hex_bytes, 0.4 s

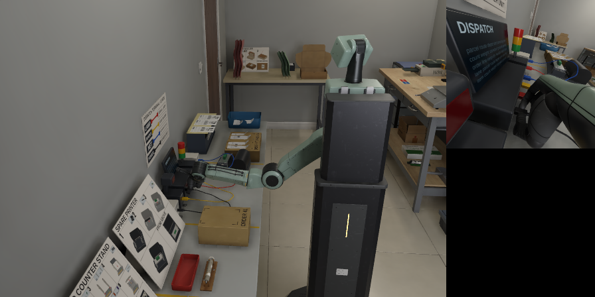R -210 1028 1797, -37 92 13, 23 -4 97, 1, tips 20 41 128, 24 68 131, 8 54 76, -13 52 67. Base. Camera 1059, -1 40 92, 100 3 0

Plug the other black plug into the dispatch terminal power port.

8287FC80F800800800FFF7EA8057EB800800800800800800800800800800800800
